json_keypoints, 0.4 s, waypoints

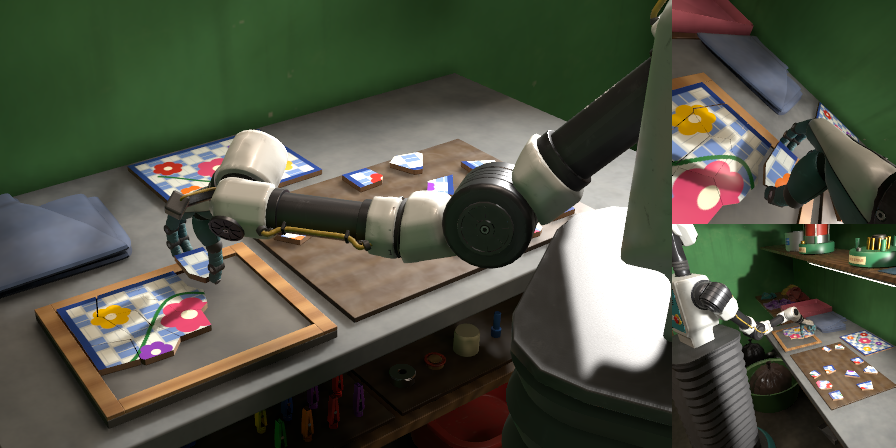R 653 -178 902, 9 -4 -100, 92 -38 10, 62, tips 15 7 125, 23 85 125, 6 83 125, -10 43 56, -22 42 51. Base. Camera -1 758 1599, 37 -79 -49, -91 -42 -1
{"arm": {"points": [642.0, -173.7, 1021.4, 614.9, -162.7, 898.0, 690.2, -194.1, 905.9], "thumb": [15.2, 7.0, 124.7], "index": [23.4, 85.3, 125.4], "middle": [6.2, 82.7, 125.0], "ring": [-10.0, 43.1, 56.3], "little": [-21.8, 41.7, 50.8]}, "base": [0.0, 0.0, 0.000]}

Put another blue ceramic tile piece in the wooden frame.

{"arm": {"points": [642.2, -173.7, 1007.4, 621.7, -165.3, 884.7, 683.5, -191.4, 891.2], "thumb": [15.3, 15.9, 124.6], "index": [23.3, 80.2, 125.3], "middle": [6.1, 79.2, 124.3], "ring": [-10.1, 43.3, 56.2], "little": [-21.1, 40.9, 51.2]}, "base": [-0.2, 0.7, 0.000]}
